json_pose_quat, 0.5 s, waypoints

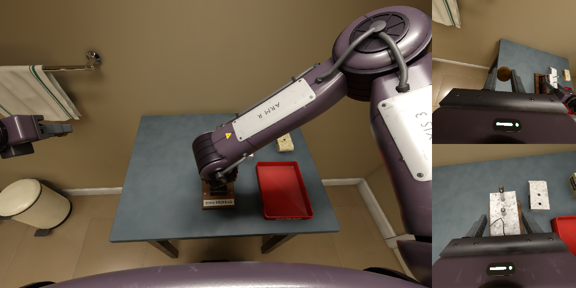R 483 -16 95, 68 0 -73, 0 -100 0, 78. L 442 364 286, 68 -18 -71, 2 -96 27, 29. Base. Head -2 53. Camera 129 0 634, 60 -2 -80, -4 -100 0
{"right": {"position": [0.483, -0.016, 0.095], "rotation": [0.001, -0.931, -0.002, -0.365], "gripper": 0.078}, "left": {"position": [0.442, 0.364, 0.286], "rotation": [0.121, 0.922, 0.060, 0.362], "gripper": 0.029}, "base": [0.000, 0.000, 0.000], "head": [-0.036, 0.925]}

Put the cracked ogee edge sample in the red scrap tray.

{"right": {"position": [0.483, -0.016, 0.100], "rotation": [0.000, -0.931, -0.002, -0.365], "gripper": 0.046}, "left": {"gripper": 0.000}}
